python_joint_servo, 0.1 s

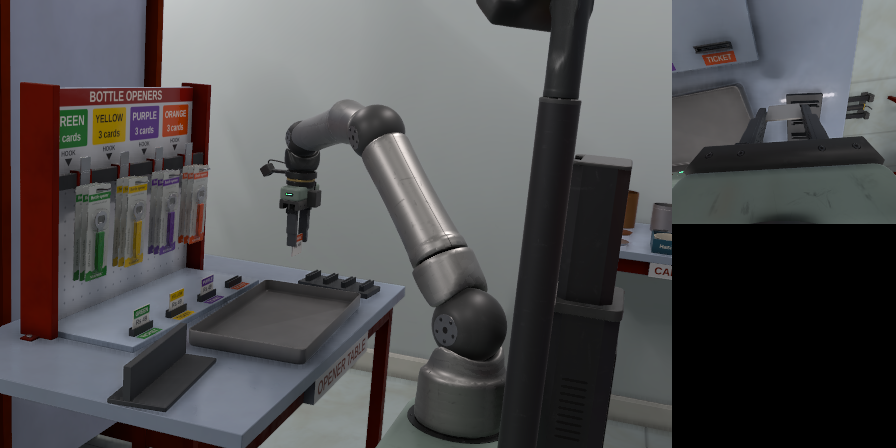R joints 32 39 -18 66 11 76 -46, 505 -415 889, 0 -1 -100, -3 -100 1, 49. Torso joints 340. Base. Camera -155 1239 1279, 32 -93 -19, -94 -34 7
arm.servo_j([0.553, 0.684, -0.312, 1.156, 0.196, 1.328, -0.811])
arm.gripper.move(0.049)
torso.move(0.340)
base.move(0.000, 0.000, 0.000)

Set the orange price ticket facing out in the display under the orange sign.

arm.servo_j([0.436, 0.635, -0.330, 1.250, 0.196, 1.286, -0.743])
arm.gripper.move(0.039)
